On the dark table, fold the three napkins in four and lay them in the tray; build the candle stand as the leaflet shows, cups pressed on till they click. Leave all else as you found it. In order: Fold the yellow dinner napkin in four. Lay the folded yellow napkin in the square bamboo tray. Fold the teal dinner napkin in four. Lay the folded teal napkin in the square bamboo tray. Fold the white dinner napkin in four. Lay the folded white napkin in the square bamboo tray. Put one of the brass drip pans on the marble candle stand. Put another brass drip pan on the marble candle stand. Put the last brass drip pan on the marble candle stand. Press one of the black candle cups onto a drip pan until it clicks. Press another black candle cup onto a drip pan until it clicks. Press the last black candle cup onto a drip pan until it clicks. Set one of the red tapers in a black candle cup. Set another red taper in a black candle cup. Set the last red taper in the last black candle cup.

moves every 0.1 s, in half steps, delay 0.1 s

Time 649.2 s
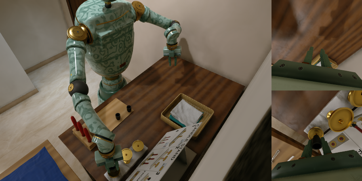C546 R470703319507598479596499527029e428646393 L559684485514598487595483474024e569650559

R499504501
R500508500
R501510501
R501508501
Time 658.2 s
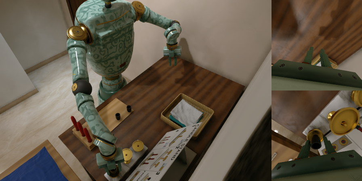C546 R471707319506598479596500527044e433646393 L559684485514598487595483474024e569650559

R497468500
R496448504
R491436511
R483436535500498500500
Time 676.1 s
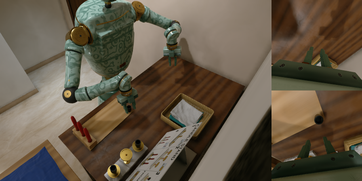C546 R488705407513597482580500559043e411667404 L559684485514598487595483474024e569650559

R489522550501502501500
R493514534
R496506517500500500500
R498502504
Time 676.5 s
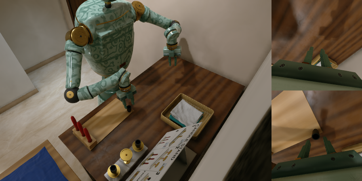C546 R486709418513598482581500559043e411670407 L559684485514598487595483474024e569650559

hold
hold
R500504500
R499512499
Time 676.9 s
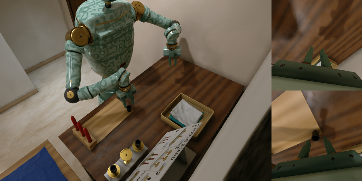C546 R486710418513598482581500559043e411671407 L559684485514598487595483474024e569650559

R499522499
R496530498
R496534498
R496532498
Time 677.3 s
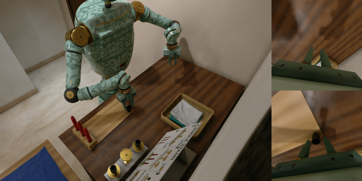C546 R486715418513598482581500559043e409672409 L559684485514598487595483474024e569650559

R499524499
R500516500
hold
R499500501
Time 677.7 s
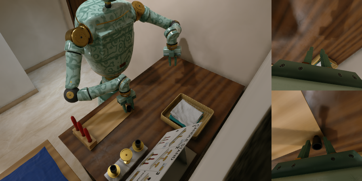C546 R486720418513598482581500559043e408674411 L559684485514598487595483474024e569650559

hold
hold
R500500500500500500460
R500500500500500500460
R500498500500500500468
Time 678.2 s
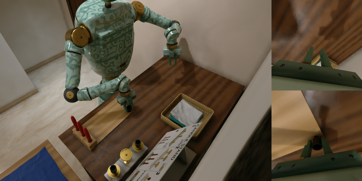C546 R486720418513598482581500559029e408674411 L559684485514598487595483474024e569650559

hold
hold
R499500501
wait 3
R500486500
R500470500
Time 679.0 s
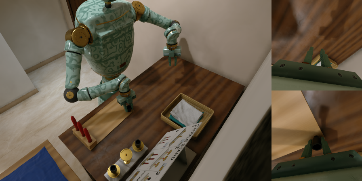C546 R485720418513598482581500559028e408674411 L559684485514598487595483474024e569650559

R500450500
R499434496500502500500
R500426476500504500500
R502428455501506501500
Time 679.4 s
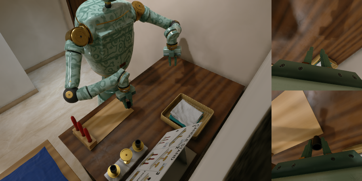C546 R485708417513597482581500558028e410670407 L559684485514598487595483474024e569650559

R501436436501508501500e504460469
R499446425500508500500
R498460423500508500500
R498470423500508500500
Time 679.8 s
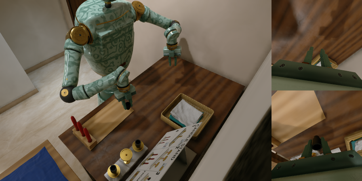C546 R485695403512598482585500553028e410662400 L559684485514598487595482474024e569650559

R495476420497506500500
R494478419497506500500
R492480418499508499500e497490494
R493482415500508500500e503494494
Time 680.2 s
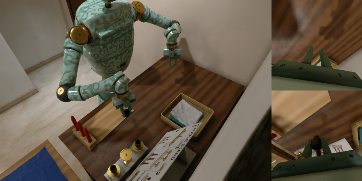C546 R485690385510598481587500549028e409656397 L559684485514598487595483474024e569650559

R493484412500508500500
R494486411499506499500
R494492413497506500500
R497496414497508500500
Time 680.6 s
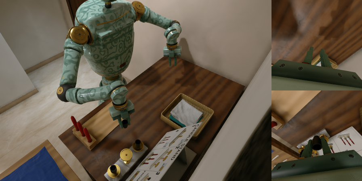C546 R483687366510598481590500544028e410654396 L559684485514598487595483474024e569650559

R501500415499506499500
R505504417499506499500
R508506420497506500500
R510508425497506500500
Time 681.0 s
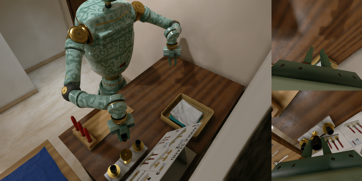C546 R484688347509598481592499539028e417653395 L559684485514598487595482474024e569650559

R508508444
R506506465497502500500
R502504485
hold
